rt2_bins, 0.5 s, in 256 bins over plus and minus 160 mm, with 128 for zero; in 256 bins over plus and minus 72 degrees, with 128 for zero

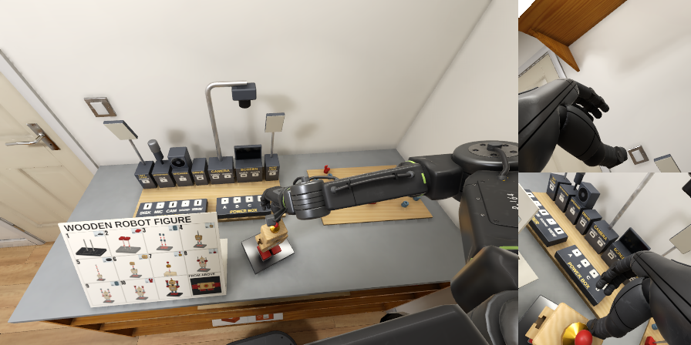R 425 -114 1087, -3 11 -99, 98 20 0, 37, tips 8 10 104, 20 60 106, 5 61 106, -8 34 56, -18 33 50. L 461 361 1430, 78 -19 -59, -62 -13 -77, 50, tips 13 -8 104, 17 -71 106, 3 -70 105, -11 -71 102, -23 -72 92. Base. Head -12 48. Camera 131 -18 1600, 65 -14 -74, -21 -98 0

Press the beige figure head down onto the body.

0 128 128 128 128 128 128 129 130 134 128 128 128 128 128 128 128 128 128 128 128 128 128 128 127 128 128 128 128 98 128 128 128 128 128 128 128 128 128 128 128 128 128 128 128 128 128 128 128 128
